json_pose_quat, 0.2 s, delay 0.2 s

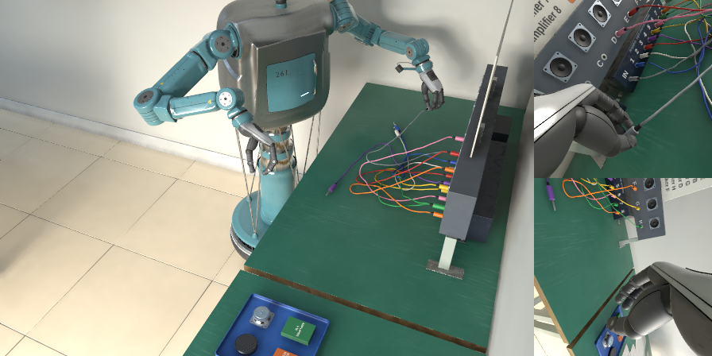R 485 -316 227, 38 -37 -85, 69 72 -1, 24, tips 15 27 124, 21 67 125, 4 66 125. L 346 490 119, 4 6 -100, -100 -6 -5, 8, tips 14 -34 124, 22 -56 125, 4 -57 125. Base. Camera 1545 -815 1114, -70 35 -62, 47 88 -4
{"right": {"position": [0.485, -0.316, 0.227], "rotation": [0.256, 0.356, 0.893, -0.106], "gripper": 0.024, "thumb": [0.015, 0.027, 0.124], "index": [0.021, 0.067, 0.125], "middle": [0.004, 0.066, 0.125]}, "left": {"position": [0.346, 0.490, 0.119], "rotation": [0.037, -0.728, 0.685, 0.006], "gripper": 0.008, "thumb": [0.014, -0.034, 0.124], "index": [0.022, -0.056, 0.125], "middle": [0.004, -0.057, 0.125]}, "base": [0.000, 0.000, 0.000]}

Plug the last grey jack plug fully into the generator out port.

{"right": {"position": [0.485, -0.316, 0.226]}, "left": {"position": [0.367, 0.504, 0.103], "rotation": [0.038, -0.531, 0.847, -0.001], "gripper": 0.001, "thumb": [0.016, -0.052, 0.118], "index": [0.021, -0.045, 0.121], "middle": [0.004, -0.051, 0.122]}}
